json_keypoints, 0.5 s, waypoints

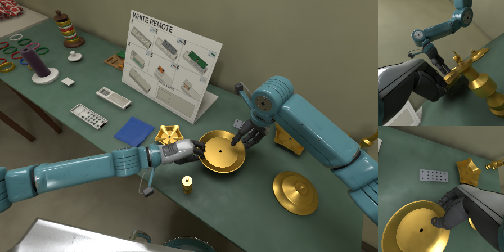R 472 -90 62, -27 47 -84, 42 -73 -54, 31, tips 15 24 125, 21 70 125, 4 70 126. L 404 27 55, 34 -58 -74, -37 64 -67, 0, tips 15 -35 123, 20 -48 124, 5 -49 123. Base. Head 11 54. Camera 143 14 566, 58 11 -81, 19 -98 0
{"right": {"points": [503.7, -146.2, 162.4, 461.0, -71.1, 75.3, 482.3, -108.0, 47.8], "thumb": [14.7, 24.1, 124.6], "index": [21.2, 69.8, 125.2], "middle": [4.1, 69.6, 126.2]}, "left": {"points": [363.8, 96.6, 143.9, 400.5, 33.4, 48.2, 407.8, 20.6, 61.6], "thumb": [15.3, -35.4, 122.7], "index": [20.3, -48.0, 123.7], "middle": [5.0, -49.3, 123.1]}, "base": [0.0, 0.0, 0.000], "head": [0.192, 0.938]}

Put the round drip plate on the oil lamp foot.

{"right": {"points": [489.5, -190.9, 218.4, 446.9, -116.5, 130.9, 467.4, -152.1, 104.4], "thumb": [14.7, 23.9, 124.6], "index": [21.1, 67.7, 125.6], "middle": [4.1, 67.6, 124.2]}, "left": {"points": [349.6, 51.3, 200.7, 385.6, -11.5, 104.5, 393.2, -24.3, 117.8], "thumb": [17.8, -58.8, 112.5], "index": [19.7, -33.0, 115.6], "middle": [5.0, -43.5, 120.0]}, "base": [-0.5, -0.2, 0.000]}
